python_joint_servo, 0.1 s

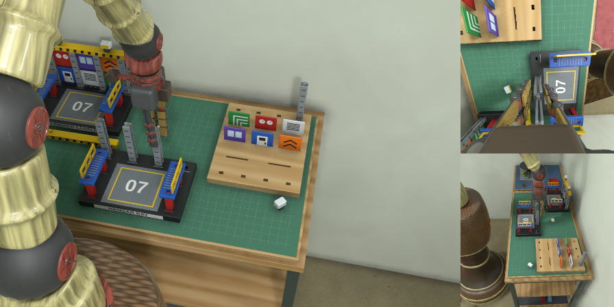R joints 3 12 36 101 -1 30 90, 542 -30 142, 0 -1 -100, -100 4 0, 29. Torso joints 289. Base. Camera -283 -338 1094, 64 10 -76, 16 -99 1
arm.servo_j([0.058, 0.211, 0.620, 1.761, -0.010, 0.532, 1.566])
arm.gripper.move(0.029)
torso.move(0.289)
base.move(0.000, 0.000, 0.000)

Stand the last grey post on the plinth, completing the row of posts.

arm.servo_j([0.057, 0.170, 0.594, 1.775, -0.009, 0.587, 1.566])
